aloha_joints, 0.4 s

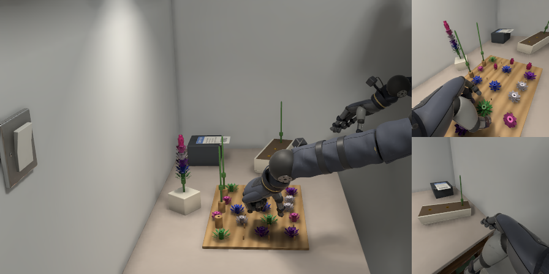R joints -33 18 -24 135 -29 -60 85, 335 -147 104, 34 37 -86, 78 -63 3, 96, tips 15 -12 123, 21 106 124, 4 106 125, -13 107 122, -28 104 102. L joints 1 58 -17 82 100 -45 -29, 456 386 52, -12 -41 -91, -96 28 0, 34, tips 15 -13 125, 15 -81 126, 6 -44 74, -10 -40 66, -21 -39 60. Torso joints 772. Camera 115 1601 652, 36 -88 -30, -93 -37 -5
[0.013, 1.005, -0.305, 1.423, 1.752, -0.789, -0.502, 0.36, 0.015, -0.013, 0.125, 0.015, -0.081, 0.126, 0.006, -0.044, 0.074, -0.010, -0.040, 0.066, -0.021, -0.039, 0.060, -0.579, 0.310, -0.421, 2.363, -0.514, -1.053, 1.480, 1.00, 0.015, -0.012, 0.123, 0.021, 0.106, 0.124, 0.004, 0.106, 0.125, -0.013, 0.107, 0.122, -0.028, 0.104, 0.102, 0.772]

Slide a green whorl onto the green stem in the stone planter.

[0.026, 0.967, -0.314, 1.376, 1.747, -0.790, -0.543, 0.36, 0.015, -0.013, 0.124, 0.015, -0.081, 0.126, 0.006, -0.044, 0.074, -0.010, -0.040, 0.066, -0.022, -0.039, 0.059, -0.578, 0.310, -0.422, 2.363, -0.514, -1.053, 1.479, 1.00, 0.015, -0.012, 0.123, 0.021, 0.106, 0.124, 0.004, 0.106, 0.125, -0.013, 0.107, 0.122, -0.028, 0.104, 0.102, 0.772]
